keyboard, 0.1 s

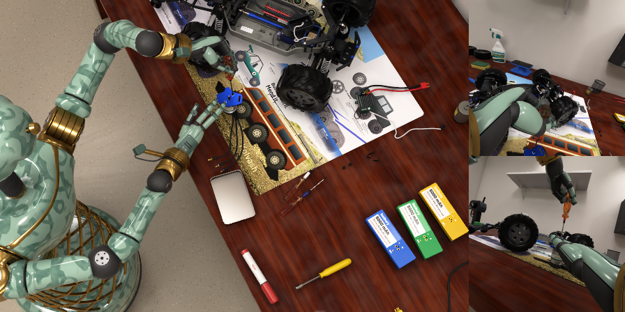R -128 1669 732, 1 69 73, 76 -48 44, 25, tips 46 87 63, 22 120 81, 4 129 83. L -29 1482 777, 67 56 -50, -51 -14 -85, 0, tips 13 -35 103, 15 -41 103, 6 -39 51. Camera 2443, -2 93 36, 100 2 0

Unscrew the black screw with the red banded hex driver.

R> x1 L> w1 q4
